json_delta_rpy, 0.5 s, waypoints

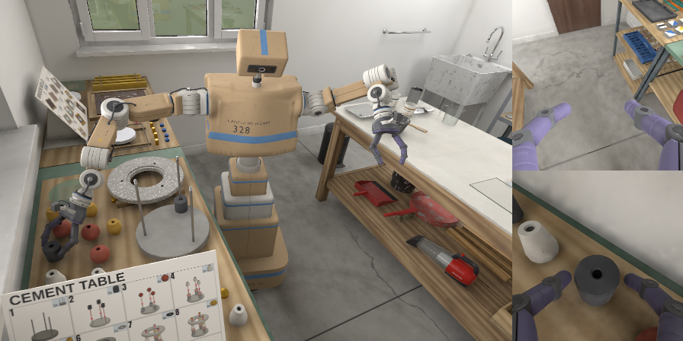R 539 -702 832, 61 -47 -64, -61 -79 0, 60, tips 0 -38 146, 0 38 147. L 511 375 1105, 77 -1 -64, -1 -100 0, 60, tips 0 38 146, 0 -38 146. Base. Camera 1254 -255 1634, -79 19 -59, 17 98 8

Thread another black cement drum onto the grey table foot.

{"right": {"position": {"x": 0.0, "y": 0.1, "z": 0.2}, "grip": 0.34, "thumb": {"thumb_x": 0.0, "thumb_y": 9.4, "thumb_z": 0.0}, "index": {"index_x": 0.0, "index_y": -9.1, "index_z": 0.4}}, "left": {"position": {"x": -0.1, "y": 0.0, "z": 0.0}, "thumb": {"thumb_x": 0.0, "thumb_y": 0.7, "thumb_z": 0.0}, "index": {"index_x": 0.0, "index_y": -0.6, "index_z": 0.0}}, "base": {"forward": 0.0, "left": -0.1, "turn_left": 0.0}}
